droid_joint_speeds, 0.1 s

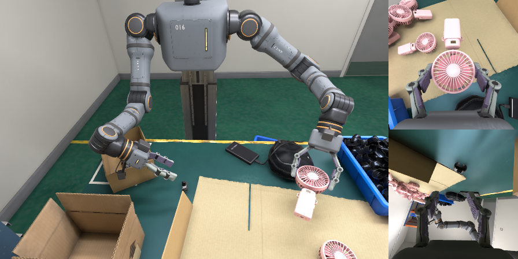R joints 27 2 80 54 -107 82, 530 -53 117, -10 76 -65, -93 -31 -22, 65. L joints 3 55 99 71 -58 155, 572 378 138, 61 -30 -73, -47 -88 -2, 84. Torso joints 726. Camera 992 96 660, -78 -10 -62, -8 100 -5

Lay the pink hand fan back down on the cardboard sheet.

[0.05, -0.09, -0.23, -0.23, -0.05, 0.29, 0.38, 0.14, -0.20, -0.24, -0.25, -0.16, 0.12, 0.30, 0.000]
